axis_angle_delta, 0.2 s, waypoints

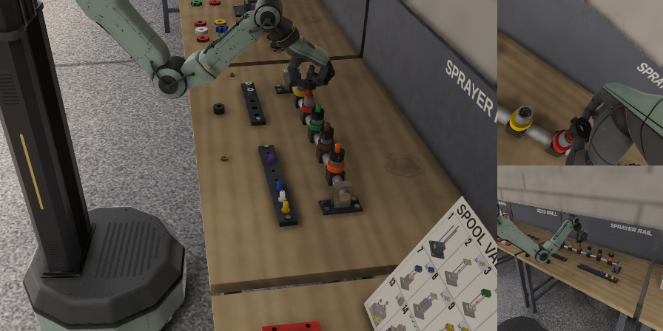R 711 -85 946, 0 0 -100, 100 2 0, 17, tips 22 32 128, 23 81 131, 8 54 75, -14 52 67. Base. Camera 502 -1509 1685, 2 82 -58, 100 -3 -1

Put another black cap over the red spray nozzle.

position: 0.0 0.0 -2.0; rotation: 0.80 -0.11 -0.59 0.4; gripper: 0.1; thumb: 0.1 0.5 -0.2; index: 0.1 -0.7 -0.2; middle: 0.0 -0.2 0.1; ring: 0.0 0.0 0.0
base: 0.1 0.0 0.0
